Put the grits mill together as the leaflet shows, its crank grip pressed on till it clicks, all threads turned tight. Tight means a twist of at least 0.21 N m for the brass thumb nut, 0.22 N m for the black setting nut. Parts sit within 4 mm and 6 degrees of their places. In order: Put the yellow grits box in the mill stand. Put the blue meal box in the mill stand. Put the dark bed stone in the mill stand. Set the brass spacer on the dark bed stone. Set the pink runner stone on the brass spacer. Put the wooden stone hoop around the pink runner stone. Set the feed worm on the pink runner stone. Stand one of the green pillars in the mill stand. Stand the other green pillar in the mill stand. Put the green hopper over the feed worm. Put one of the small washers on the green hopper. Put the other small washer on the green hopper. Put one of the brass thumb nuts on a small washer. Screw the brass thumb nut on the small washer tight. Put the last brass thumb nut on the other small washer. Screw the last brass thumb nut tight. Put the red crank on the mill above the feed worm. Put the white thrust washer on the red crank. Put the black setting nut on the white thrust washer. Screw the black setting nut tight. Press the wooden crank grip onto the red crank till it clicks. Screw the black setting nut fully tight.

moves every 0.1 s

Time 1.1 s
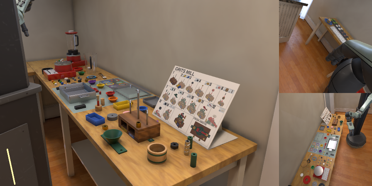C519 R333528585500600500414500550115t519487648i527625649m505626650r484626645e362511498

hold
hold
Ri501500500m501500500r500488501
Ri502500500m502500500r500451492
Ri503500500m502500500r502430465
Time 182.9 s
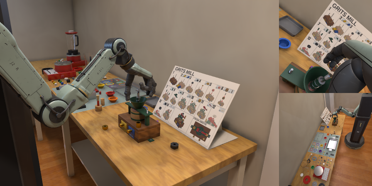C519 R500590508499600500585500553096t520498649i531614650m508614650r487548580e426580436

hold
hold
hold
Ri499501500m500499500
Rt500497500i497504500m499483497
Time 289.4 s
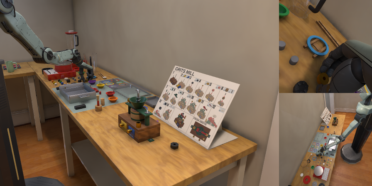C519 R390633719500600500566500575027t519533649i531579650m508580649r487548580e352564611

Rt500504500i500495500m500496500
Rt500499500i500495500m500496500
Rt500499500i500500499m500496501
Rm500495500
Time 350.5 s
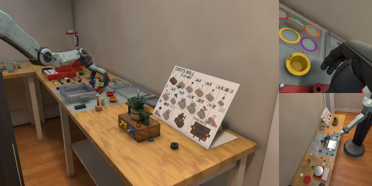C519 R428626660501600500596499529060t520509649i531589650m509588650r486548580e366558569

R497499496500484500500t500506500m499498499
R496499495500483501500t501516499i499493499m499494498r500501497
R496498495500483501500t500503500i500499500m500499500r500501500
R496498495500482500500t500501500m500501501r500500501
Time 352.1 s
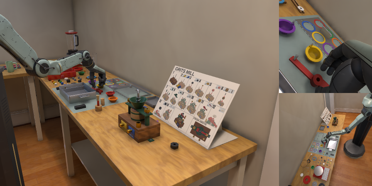C519 R424625656499600500562500578040t520527648i531586650m508586649r486548580e367570555

R501510505500496500500
R500515503500498500500
R499515502
R500512500
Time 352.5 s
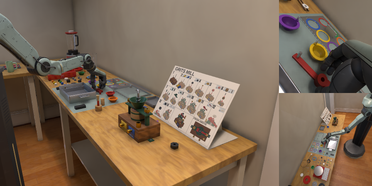C519 R424631657499600500560501580040t520527648i531586650m508586649r486548580e368568556

R500507499
hold
hold
Rt500501501i500498500m500499501
Rt500505501i500495500m500496501
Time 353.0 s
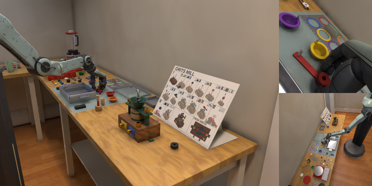C519 R424632657499600500560500580040t520527648i531585650m508586650r486548580e368568556

Rt500505500i500495500m500495500
Rt500506500i500495500m500494500
Rt500505500i500495500m500494500
Ri500495500m500495500
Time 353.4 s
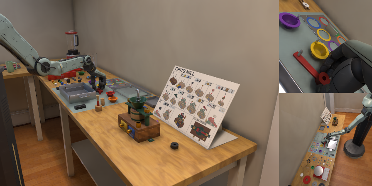C519 R424632657499600500560500580027t520533649i531579650m508579650r486548580e368568556

Rt499499500i500494500m500494500
Rt500503499i500498499m500498499
Rt500509498i500498499m500497498r500500498
Rt501516496i499497498m500496497r500500496
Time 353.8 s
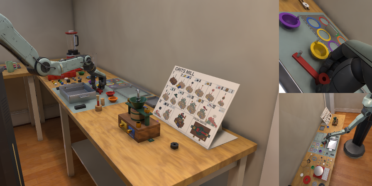C519 R424632657499600500560500580024t520533649i531576650m508577650r486548579e368568556

Rt501512497m500496498
Rt500509498i499496499r500500496
Rr500500497
Ri500495499r500500497
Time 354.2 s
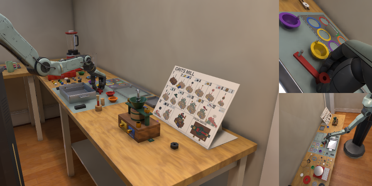C519 R424633657499600500560500580023t520535649i530577650m508577650r487549574e368568556

R500500500r500501497
R500498500
R501488498t501509498r500501497
R502477493500501500500
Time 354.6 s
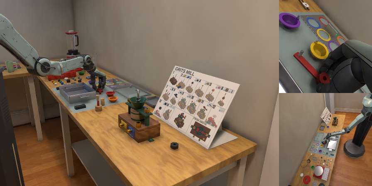C519 R425631657499600500560501580022t520535649i531577650m508577649r486550571e368569555

R507471479500503500500t501510498i499495499m500495499r500501497
R512471464500506500500t501511497i499494498
R515473456500507500500t501512497i499493498m499494498r500502499
R516474454500507500500
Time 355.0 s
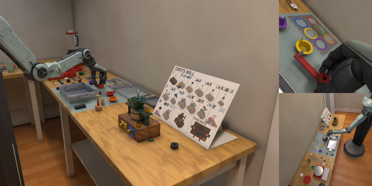C519 R429619644500600501566500575021t520536649i531576650m508576650r486551568e367575546

R516475454499508500500
R516475454499508501500
R516475454499508501500
R517475453499508500500
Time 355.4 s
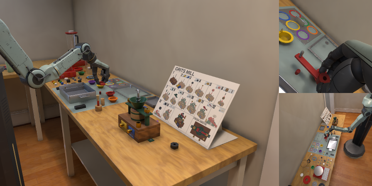C519 R436608624500600501574500567021t520536649i531576650m507576650r486552568e366579537

R517475453499508500500
R516476453499508500500
R516475454499508500500
R517475453499508501500
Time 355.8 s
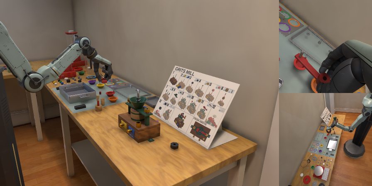C519 R444598604500600501582499558021t520536649i531576650m507576650r486552568e367582530

R518476453499508501500
R519478453499508500500
R521480453499508500500
R522482452499508500500
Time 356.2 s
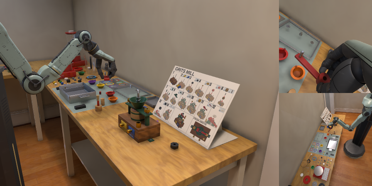C519 R452588583500600501588500548021t520536649i531576650m507576650r486552568e371582524

R524483452499508500500
R525486453500508500500
R527488454500507500500
R528490454499507500500
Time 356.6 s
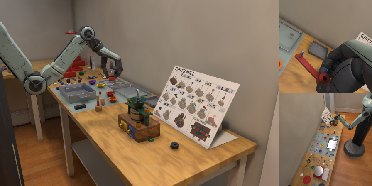C519 R463582563499600501593500537021t520536649i531576650m507576650r486552568e377580519

R528491454499508500500
R528492454499508500500
R529492454499508499500
R529493455500508499500
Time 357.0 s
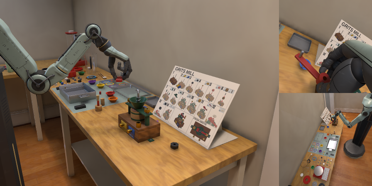C519 R476579543499600500597501526021t520536649i531576650m507576650r486552568e385577513

R529493455500508500500
R529493454499508500500
R528492455499508499500
R527493457500508499500
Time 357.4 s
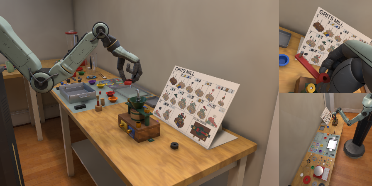C519 R489577523499600500599501514021t520536649i531576650m507576650r486552568e394573506

R524493462500507499500
R520495468499505499500
R513501478499503499500
R508505488500502499500
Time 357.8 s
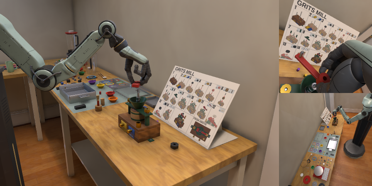C519 R498576509500600500600500506021t520536649i531576650m507576650r486552568e400569501

R503504495
hold
hold
hold
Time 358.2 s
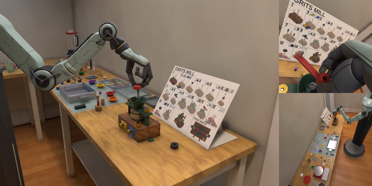C519 R499577508500600501600500505021t520536649i531576650m507576650r486552568e399569500

hold
hold
R498499500
hold
hold
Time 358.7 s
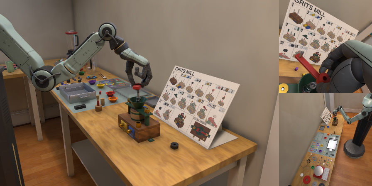C519 R499577508500600501600500505021t520536649i531576650m507576650r486552568e399570500

hold
R500500500501501499500
R499501499504501497500
R498502499506500495500
R498502498506501494500t502512496i498493498m501495498
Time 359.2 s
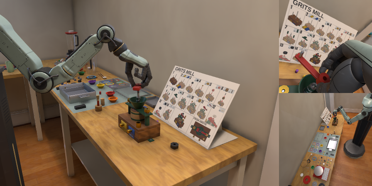C519 R499578508504600506600496505021t520536649i531576650m507576650r486552568e396572499

R499503498505501496500
R499504500
R500504500
R500505500
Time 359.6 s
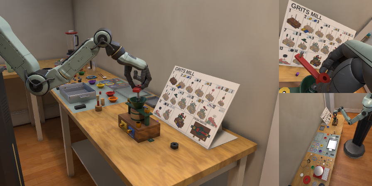C519 R499580508508599510600492504021t520536648i531576650m508576650r486552568e393574498

R500503500
hold
R500499500
hold
hold
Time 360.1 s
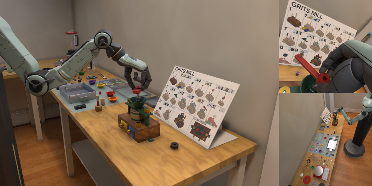C519 R499581508508599510600492504021t520536648i531576650m508576649r486552568e393574498

R499506500501500498500
R499512499501500497500
R499514499501500497500
R500512499
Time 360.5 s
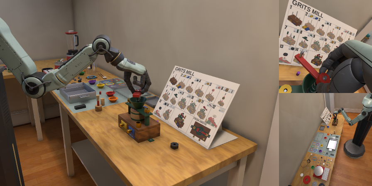C519 R499586507511599511599489504021t520536648i531576650m508575649r486552568e389576498

R500509500
R500507500500500499500
R500504500
hold
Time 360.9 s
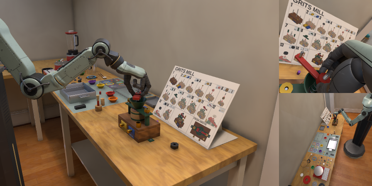C519 R499588507512599511599488504021t521536648i531576650m508575649r486552568e387577498

hold
R501501500t501509498i499495499m500497499
Rt500503500i500498500m500499500
Rt500499500i500501500m500501500
